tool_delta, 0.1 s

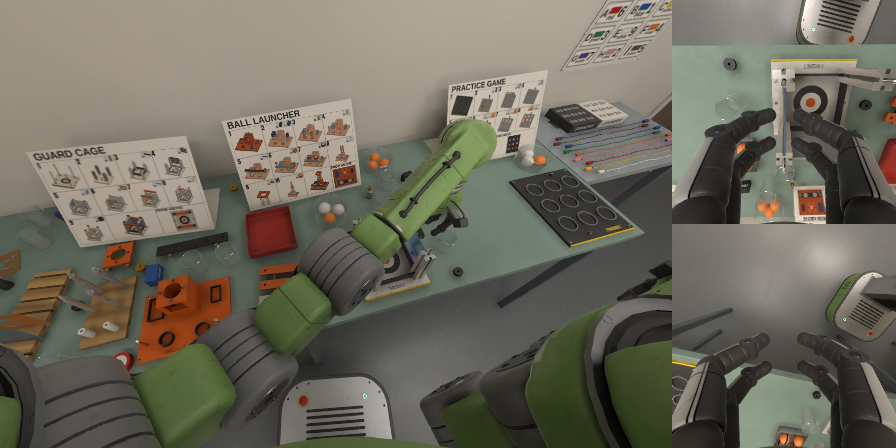R 596 535 162, 0 100 0, -85 0 -53, 29, tips 19 -23 146, 18 23 147, -18 23 147, -18 -23 147. L 223 535 373, 0 100 0, -97 0 -24, 17, tips 19 17 147, 18 -17 147, -18 -17 146, -18 17 146. Base. Camera 725, 0 81 58, 100 0 0

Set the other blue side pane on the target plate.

R500499500500500500501t499499501m500500500r500500501 L500500498500500500501t500500500i500500500m500500500r500500500 B500500500
